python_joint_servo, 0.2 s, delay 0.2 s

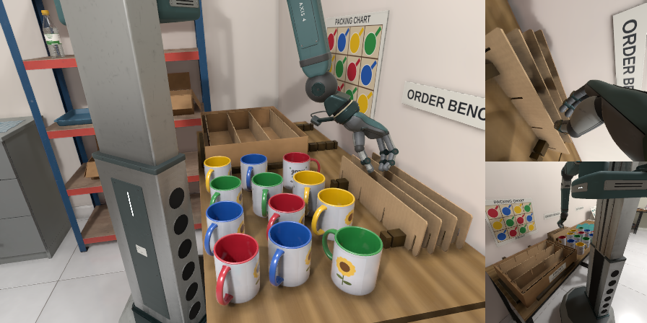R joints 84 87 78 -32 -45, 108 -614 128, -40 -34 -85, 65 -76 0, 18, tips 15 30 124, 21 63 125, 4 63 125. Torso joints 963. Base. Camera -602 -676 442, 77 49 -41, 51 -86 -5
arm.servo_j([1.472, 1.518, 1.362, -0.559, -0.792])
arm.gripper.move(0.018)
arm.move_thumb(0.015, 0.030, 0.124)
arm.move_index(0.021, 0.063, 0.125)
arm.move_middle(0.004, 0.063, 0.125)
torso.move(0.963)
base.move(0.000, 0.000, 0.000)

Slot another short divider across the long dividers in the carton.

arm.servo_j([1.471, 1.618, 1.217, -0.467, -0.785])
arm.move_thumb(0.015, 0.030, 0.125)
